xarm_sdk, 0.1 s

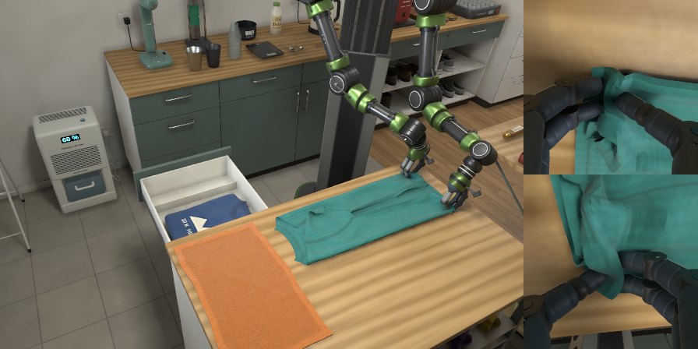R 312 277 816, 2 -3 -100, 65 -76 4, 10, tips 0 -12 140, 12 16 143, -12 15 143. L 478 416 817, 0 0 -100, 65 -76 1, 11, tips 0 13 140, 12 -16 143, -12 -15 143. Base. Camera 1818 -25 1901, -77 -17 -62, -23 97 2
right.set_servo_cartesian([312.0, 277.1, 816.0, 177.8, 0.0, 40.4])
right.set_gripper_position(70)
right.move_thumb(0.0, -12.0, 140.4)
right.move_index(11.5, 15.9, 143.1)
right.move_middle(-11.5, 15.0, 143.4)
left.set_servo_cartesian([478.1, 416.4, 816.7, 179.6, 0.0, 40.5])
left.set_gripper_position(77)
left.move_thumb(0.0, 13.1, 140.3)
left.move_index(11.5, -15.5, 143.1)
left.move_middle(-11.5, -15.3, 143.4)
base.move(0.0, 0.0, 0.0)

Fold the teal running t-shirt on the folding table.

right.set_servo_cartesian([313.3, 275.7, 814.7, 177.9, 0.1, 40.4])
right.set_gripper_position(0)
right.move_thumb(0.0, 5.0, 133.4)
right.move_index(11.5, -1.1, 138.1)
right.move_middle(-11.5, -1.0, 138.4)
left.set_servo_cartesian([480.6, 414.9, 815.4, 179.6, 0.1, 40.4])
left.set_gripper_position(0)
left.move_thumb(0.0, -6.5, 130.4)
left.move_index(11.5, 2.1, 137.1)
left.move_middle(-11.5, 2.1, 136.6)
